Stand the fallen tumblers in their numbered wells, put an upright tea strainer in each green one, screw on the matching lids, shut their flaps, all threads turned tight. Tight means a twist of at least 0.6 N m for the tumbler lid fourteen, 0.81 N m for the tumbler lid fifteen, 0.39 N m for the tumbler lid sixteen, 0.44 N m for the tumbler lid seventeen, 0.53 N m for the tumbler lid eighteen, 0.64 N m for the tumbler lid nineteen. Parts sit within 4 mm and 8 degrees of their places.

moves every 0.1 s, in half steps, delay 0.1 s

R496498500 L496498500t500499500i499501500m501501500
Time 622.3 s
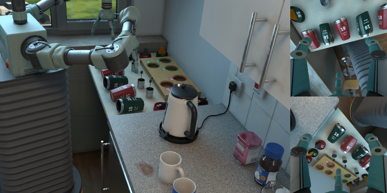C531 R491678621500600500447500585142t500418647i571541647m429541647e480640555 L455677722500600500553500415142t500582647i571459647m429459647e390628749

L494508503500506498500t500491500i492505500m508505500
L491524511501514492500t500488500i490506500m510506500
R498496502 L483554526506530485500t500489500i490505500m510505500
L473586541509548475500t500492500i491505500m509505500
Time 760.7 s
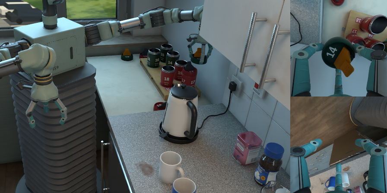C531 R425677497500600500568500573096t500443647i548528647m452528647e358639490 L585681655500600500410500543078t500549646i544475647m464479646e525641689

L500520504500482500500
hold
hold
hold
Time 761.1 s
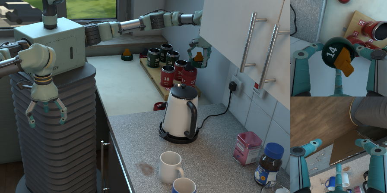C531 R425677497500600500568500573096t500443647i548528647m452528647e358639490 L585684656499600500407500536078t500549646i544475647m464479646e525642689

B498501501
B491505505
B480512511
B468520517
B458526523
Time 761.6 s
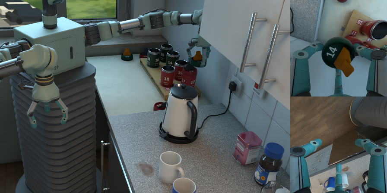C531 R426678502500600501566499575096t500443647i548528647m452528647e359639498 L583684663499600501406499534078t500549646i544475647m464479646e521642702

B450531527
B445533529
B444533529
B447531528
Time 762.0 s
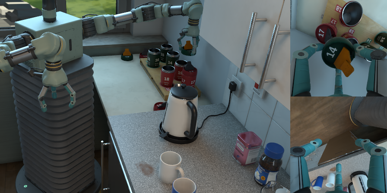C531 R428677531500600500560500580096t500443647i548528647m452528647e362639520 L572684705500600500404500527078t500549646i544475647m464479646e507642736

B453528526
B461524522
B471518516
B483511510
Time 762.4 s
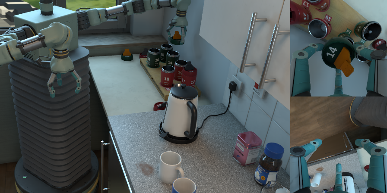C531 R428677554500600500555500584096t500443647i548528647m452528647e364640537 L559684737500600500402500520078t500549646i544475647m464479646e495642761

hold
hold
hold
hold
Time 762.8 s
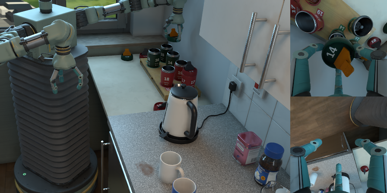C531 R429677557500600500554500584096t500443647i548528647m452528647e364640538 L558684741499600500402499519078t500549646i544475647m464479646e493642763

hold
hold
hold
hold
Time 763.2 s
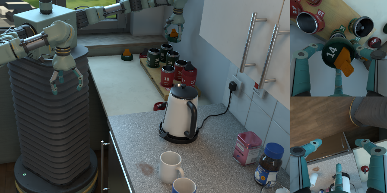C531 R429677558500600500554500584096t500443647i548528647m452528647e364639538 L557684742500600500402500519078t500549646i544475647m464479646e493642764

hold
hold
hold
hold
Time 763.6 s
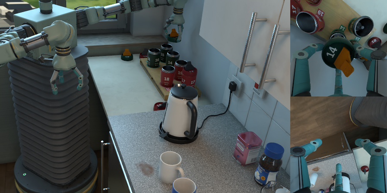C531 R429677557500600500554500584096t500443647i548528647m452528647e364639538 L558684742499600500402499519078t500549646i544475647m464479646e493642764

L500514500
L504534498500498500500
L504558496500496500500
L502568496500494498500
